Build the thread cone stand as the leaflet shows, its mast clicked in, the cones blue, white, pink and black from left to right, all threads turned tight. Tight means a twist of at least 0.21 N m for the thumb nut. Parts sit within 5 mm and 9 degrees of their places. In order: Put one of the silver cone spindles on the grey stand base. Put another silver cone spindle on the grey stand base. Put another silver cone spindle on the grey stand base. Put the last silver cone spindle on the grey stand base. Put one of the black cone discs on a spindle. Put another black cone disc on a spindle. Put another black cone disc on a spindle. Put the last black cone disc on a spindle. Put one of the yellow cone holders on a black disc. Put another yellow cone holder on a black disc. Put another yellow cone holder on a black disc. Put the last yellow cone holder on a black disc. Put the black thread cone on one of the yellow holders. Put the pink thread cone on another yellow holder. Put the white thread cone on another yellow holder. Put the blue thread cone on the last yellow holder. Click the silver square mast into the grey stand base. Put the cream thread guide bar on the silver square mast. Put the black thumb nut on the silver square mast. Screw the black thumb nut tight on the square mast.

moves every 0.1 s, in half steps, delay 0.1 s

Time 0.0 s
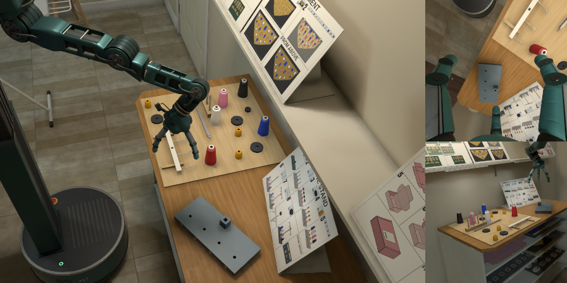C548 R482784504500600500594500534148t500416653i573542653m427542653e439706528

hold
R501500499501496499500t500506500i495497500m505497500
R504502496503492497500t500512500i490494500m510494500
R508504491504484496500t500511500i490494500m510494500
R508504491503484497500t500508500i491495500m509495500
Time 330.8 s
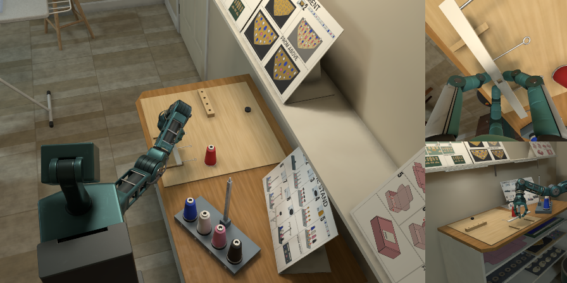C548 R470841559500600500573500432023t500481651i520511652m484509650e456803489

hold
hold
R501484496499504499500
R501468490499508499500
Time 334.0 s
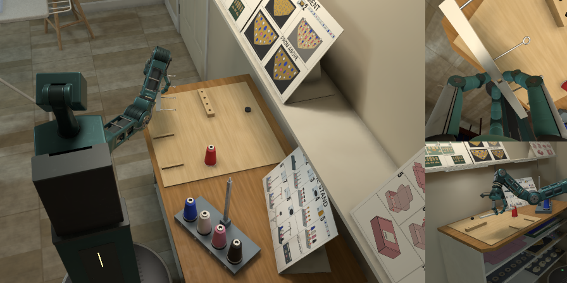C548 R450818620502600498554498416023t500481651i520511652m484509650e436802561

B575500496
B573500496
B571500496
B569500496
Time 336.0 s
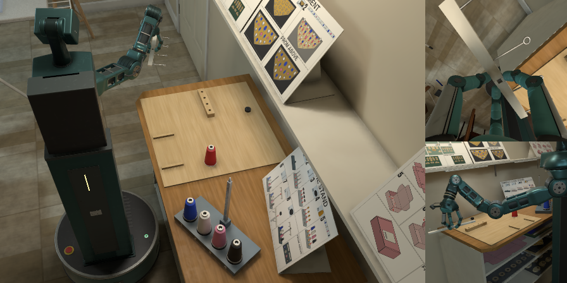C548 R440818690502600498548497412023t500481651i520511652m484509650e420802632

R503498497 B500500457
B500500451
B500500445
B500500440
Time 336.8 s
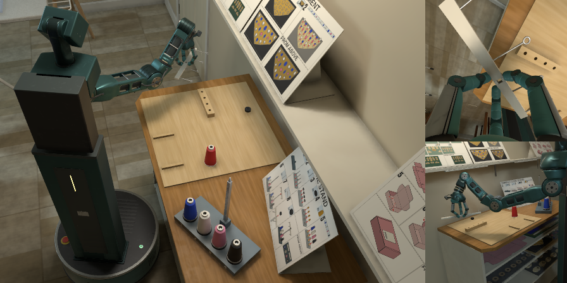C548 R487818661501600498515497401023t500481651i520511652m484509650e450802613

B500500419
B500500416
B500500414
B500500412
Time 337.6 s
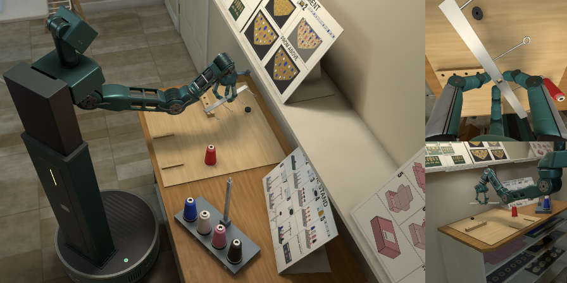C548 R530818601500600497469497405023t500481651i520511652m484509650e473802578

B500500414
B500500416
B500500419
B500500422
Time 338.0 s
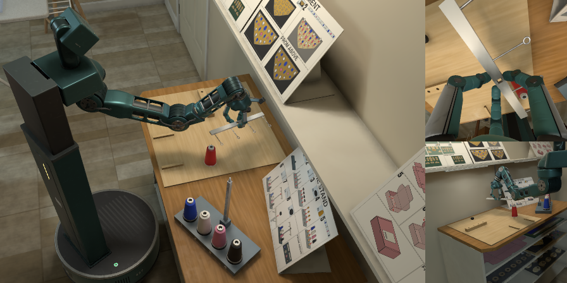C548 R540818563499600497446498416023t500481651i520511652m484509650e480802555

B500500426
B500500430
B500500435
R500500503 B500500440
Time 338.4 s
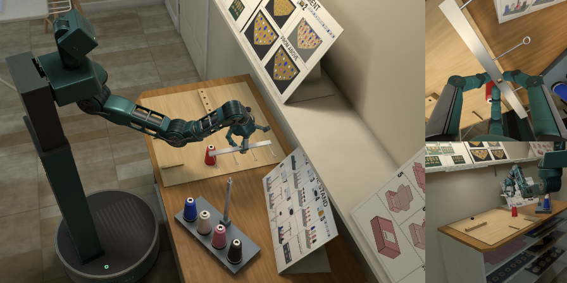C548 R541818526499600498428498430023t500481651i520511652m484509650e480802529

B500500446
B500500452
B500500459
B500500465
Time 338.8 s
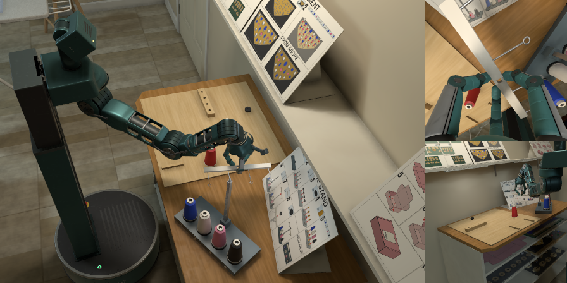C548 R537818506499600498420498440023t500481651i520511652m484509650e478802519

B500500472
R500498503 B500500478
B500500486
R501500504 B500500493
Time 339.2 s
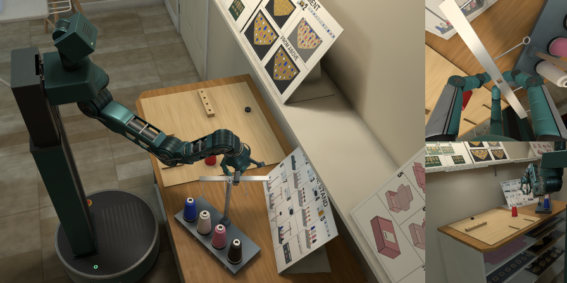C548 R534818495498600498415498447023t500481651i520511652m484509650e475802510

hold
hold
R500498500
hold
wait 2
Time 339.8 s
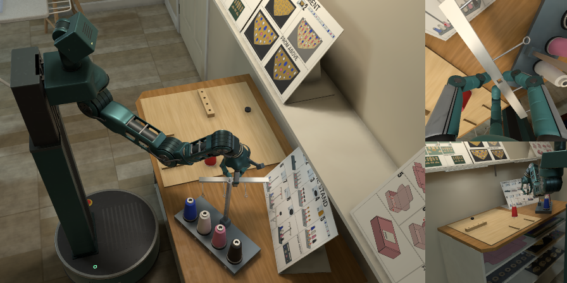C548 R534818494498600498415497447023t500481651i520511652m484509650e475802510

R504482499500504500500
R510462496499510501500
R518434493499516501500
R523416491499522501500
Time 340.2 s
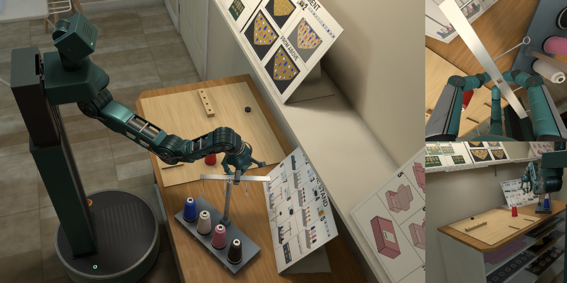C548 R535813493497600498413497451023t500481651i520511652m484509650e476799509

R523400491497526500500
R517396494496526501500
R511394497497526500500
R504392499497526500500
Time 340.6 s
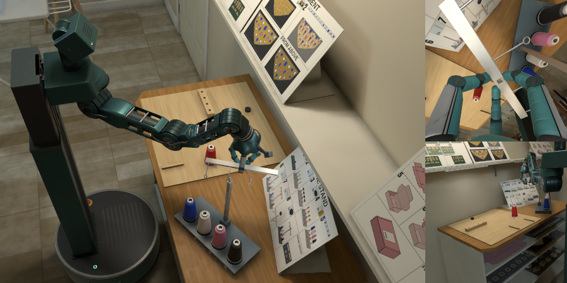C548 R540790492495600497405495470023t500481651i520511652m484509650e480774510

R499392499496528499500
R493398496496528499500
R486430475497530497500
R478462448497534497500
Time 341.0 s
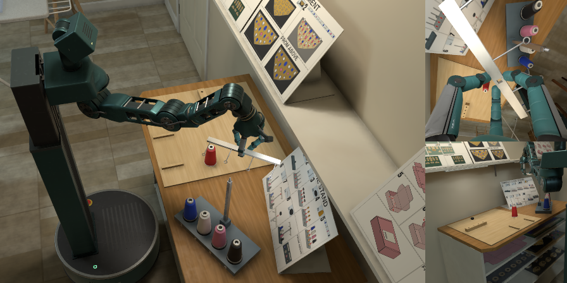C548 R538771490495600496401495490023t500481651i520511652m484509650e478754512

R471496424497536497500
R468512416497536497500
R465522418499534499500
R468520427499532499500
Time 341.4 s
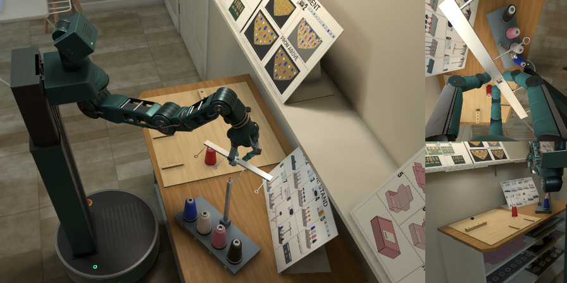C548 R533771475496600495401497513023t500481651i520511652m484509650e475756507

R475522448497522500500
R484524470497512500500
R494518489
R499506496500502500500
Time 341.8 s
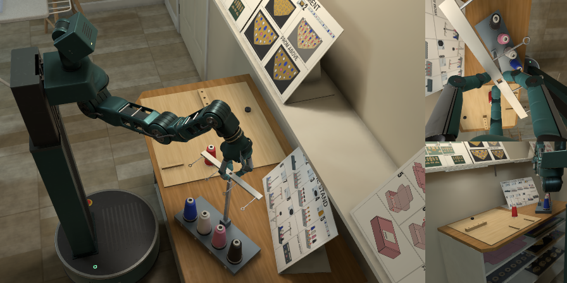C548 R528776466496600495404497527023t500481651i520511652m484509650e473762501

hold
R499498501
hold
R500504503
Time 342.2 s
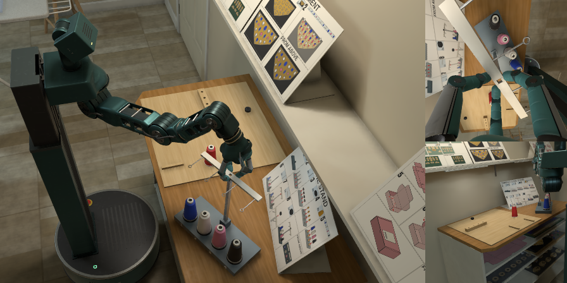C548 R528776466496600495404497528023t500481651i520511652m484509650e473762501

R500510503
R499512501
R500510500
R500510500
